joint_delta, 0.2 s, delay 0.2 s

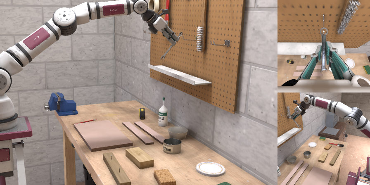R joints 72 51 -46 41 45 49 166, 135 -839 542, 0 -75 -66, -100 0 0, 12. Torso joints 586. Camera -1398 -8 697, 89 -38 -24, -39 -92 1

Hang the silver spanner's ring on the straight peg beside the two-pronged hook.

R518530503456503509517488
